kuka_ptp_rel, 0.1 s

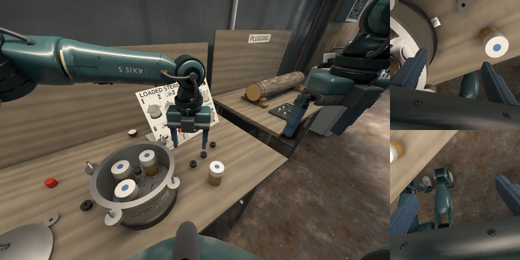R joints 149 64 -122 116 -58 101 -132, 345 -295 290, -1 1 -100, 0 -100 -1, 110. L joints 116 13 -103 95 -64 82 -110, 412 -3 196, -1 1 -100, -12 -99 -1, 77. Torso joints 293. Base. Camera 116 -4 474, 80 -4 -61, -5 -100 0

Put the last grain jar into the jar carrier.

R: PTP_REL {A1 -0.55, A2 1.92, A3 -0.47, A4 -0.17, A5 -1.87, A6 0.45, A7 -1.66}
L: PTP_REL {A1 -0.74, A2 -3.86, A3 0.39, A4 -3.06, A5 0.09, A6 -0.38, A7 2.03}
